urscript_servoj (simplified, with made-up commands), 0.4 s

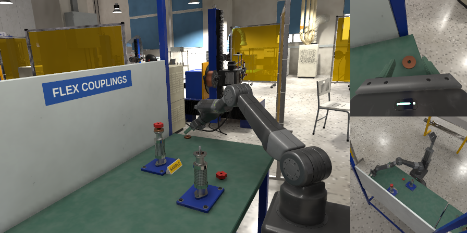R joints 39 72 29 36 39 131, 766 -529 53, 75 -13 -65, -18 -98 -1, 73. Torso joints 392. Base. Camera 11 912 580, 50 -83 -26, -86 -50 -5
servoj([0.6763, 1.2523, 0.5086, 0.6298, 0.6779, 2.2917])
rq_move(85)
set_torso([0.392])
set_base([0.000, 0.000, 0.0000])

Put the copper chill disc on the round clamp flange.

servoj([0.6724, 1.2554, 0.5049, 0.6219, 0.6670, 2.3053])
